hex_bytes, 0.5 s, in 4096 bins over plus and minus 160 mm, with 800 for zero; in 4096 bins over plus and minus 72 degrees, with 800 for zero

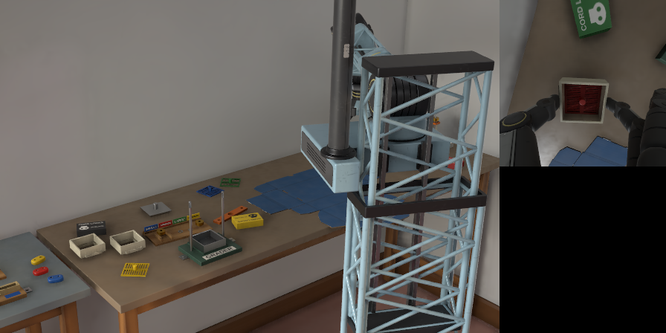R 429 1023 2783, 0 100 1, 88 1 -48, 74, tips 0 -50 175, 30 122 159, 0 48 179, -30 122 159. Base. Camera 1078, 0 38 93, 100 0 0

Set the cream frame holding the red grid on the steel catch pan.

33276B5BD8097FB6479B5800800800800800800800800800800800800800800800
